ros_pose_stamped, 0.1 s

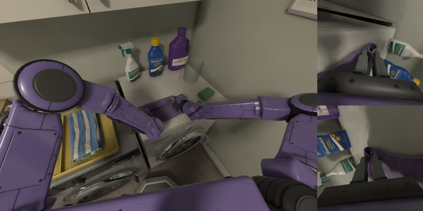R 570 -163 30, 82 25 -52, -50 -14 -86, 17. L 509 34 29, 82 25 -52, 49 15 86, 17. Base. Head -8 52. Camera 125 -11 565, 61 -9 -79, -14 -99 0
right_pose: {position: {x: 0.5704, y: -0.1628, z: 0.0298}, orientation: {x: -0.698, y: 0.521, z: -0.291, w: 0.396}}
right_gripper: {position: 0.0169}
left_pose: {position: {x: 0.5085, y: 0.0337, z: 0.0292}, orientation: {x: 0.516, y: 0.701, z: 0.396, w: 0.291}}
left_gripper: {position: 0.0174}
base: {forward: 0.0000, left: 0.0000, turn_left: 0.000}
head: {pan: -0.140, tilt: 0.909}

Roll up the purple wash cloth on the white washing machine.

right_pose: {position: {x: 0.5700, y: -0.1633, z: 0.0318}, orientation: {x: -0.701, y: 0.524, z: -0.287, w: 0.390}}
left_pose: {position: {x: 0.5082, y: 0.0334, z: 0.0310}, orientation: {x: 0.518, y: 0.703, z: 0.391, w: 0.289}}
head: {pan: -0.138, tilt: 0.909}
